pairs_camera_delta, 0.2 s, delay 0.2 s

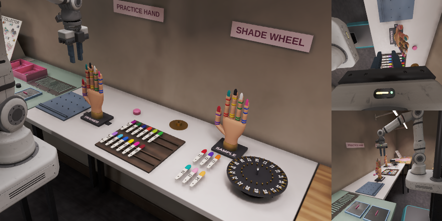R -360 -209 1263, -3 87 49, 58 -38 72, 28. Base. Camera 1558, 4 -87 -49

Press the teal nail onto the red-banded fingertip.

position x=-14 y=+32 z=-43 grip=+41 | base forward=+0 left=+0 turn_left=+0.0
